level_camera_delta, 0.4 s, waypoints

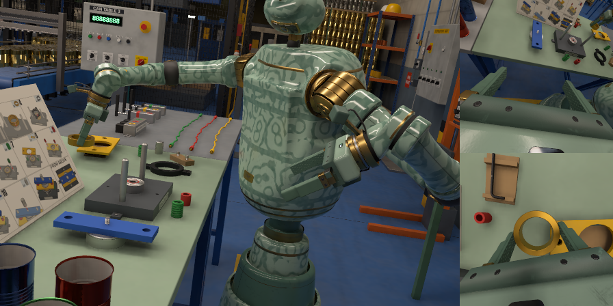R -421 393 1466, -31 95 -7, -24 0 97, 81. L 153 255 837, -76 59 26, 23 -14 96, 110. Base. Camera 470, 3 25 97, 99 -13 0

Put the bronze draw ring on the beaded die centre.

R573488371500466500490 L500500500 B500500500
